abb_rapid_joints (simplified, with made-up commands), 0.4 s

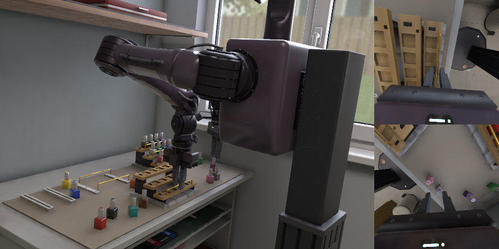R joints 110 59 -123 123 -71 0 -90, 387 -249 117, 0 0 -100, 87 -48 0, 29. L joints 96 13 -116 114 -65 -5 -73, 336 16 62, 0 0 -100, -99 -14 0, 14. Torso joints 744. Base. Camera -401 857 470, 64 -75 -18, -74 -66 9
T_ROB_R: MoveAbsJ [110.2,59.5,-122.8,123.0,-71.4,0.1,-90.4], v10, fine, tool0;
T_ROB_R: g_MoveTo 28.9;
T_ROB_L: MoveAbsJ [95.8,13.0,-115.6,114.0,-65.4,-4.7,-72.9], v10, fine, tool0;
T_ROB_L: g_MoveTo 14.1;
Set_torso [743.9];
Set_base [0.0,0.0,0.0];

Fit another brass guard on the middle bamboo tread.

T_ROB_L: MoveAbsJ [101.6,14.8,-112.0,117.3,-68.1,1.2,-71.1], v150, fine, tool0;
Set_base [-0.2,0.1,0.0];
